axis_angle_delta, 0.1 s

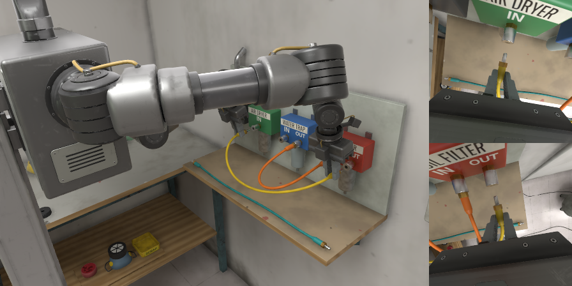R 656 -288 177, 20 1 -98, 5 -100 0, 14. L 637 111 177, 29 1 -96, 4 -100 0, 14. Camera -71 -828 720, 48 76 -44, 82 -56 -7

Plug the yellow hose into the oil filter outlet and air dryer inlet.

right position: 0.1 0.0 0.0; gripper: 0.0
left position: 0.1 0.0 0.0; gripper: 0.0
